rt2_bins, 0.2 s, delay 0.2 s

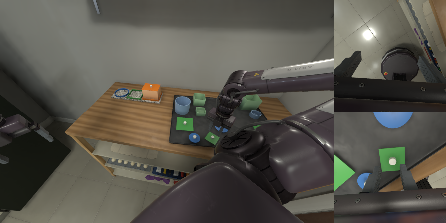R 208 -473 76, 0 0 -100, -99 -12 0, 36. L 586 181 184, 0 0 -100, 0 -100 0, 110. Base. Head -42 44. Camera 115 -56 554, 53 -48 -70, -67 -74 0

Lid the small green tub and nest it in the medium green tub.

0 128 128 128 128 128 128 171 128 128 128 128 128 128 0 128 128 128 128 128
